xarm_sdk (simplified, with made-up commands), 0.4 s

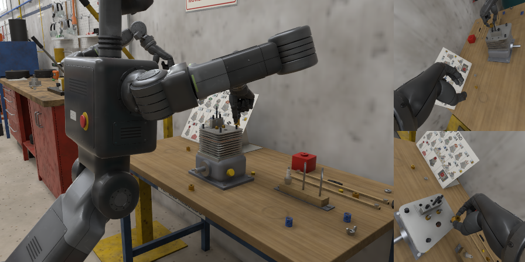R 459 -50 985, 0 0 -100, 87 49 0, 5, tips 15 32 124, 16 58 125, 6 45 63, -10 42 56, -22 42 51. L 409 363 1113, -1 -1 -100, -75 67 0, 26, tips 15 -26 124, 24 -67 126, 7 -68 125, -10 -41 66, -21 -40 59. Base. Camera -352 -892 1233, 58 78 -24, 80 -60 -1
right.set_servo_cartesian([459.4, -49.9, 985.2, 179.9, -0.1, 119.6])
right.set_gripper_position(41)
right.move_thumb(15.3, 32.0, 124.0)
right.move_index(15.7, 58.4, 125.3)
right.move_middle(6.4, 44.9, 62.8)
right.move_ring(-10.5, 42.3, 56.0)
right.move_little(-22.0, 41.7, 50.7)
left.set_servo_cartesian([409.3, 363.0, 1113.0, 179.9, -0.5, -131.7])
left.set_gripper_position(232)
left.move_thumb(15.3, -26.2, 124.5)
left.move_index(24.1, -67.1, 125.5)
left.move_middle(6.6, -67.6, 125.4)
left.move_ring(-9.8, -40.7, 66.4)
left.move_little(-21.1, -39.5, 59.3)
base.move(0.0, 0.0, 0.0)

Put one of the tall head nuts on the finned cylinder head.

right.set_servo_cartesian([458.7, -49.9, 972.0, 179.9, 0.0, 119.6])
right.set_gripper_position(0)
right.move_thumb(17.2, 48.6, 118.6)
right.move_index(18.5, 42.6, 119.5)
right.move_middle(6.3, 44.9, 62.7)
right.move_ring(-10.2, 42.1, 56.2)
right.move_little(-21.6, 41.7, 50.7)
left.set_servo_cartesian([408.7, 363.0, 1113.2, 179.9, -0.5, -131.7])
left.set_gripper_position(235)
left.move_thumb(15.2, -26.1, 124.5)
left.move_middle(6.6, -67.7, 125.4)
left.move_little(-20.8, -39.5, 59.4)
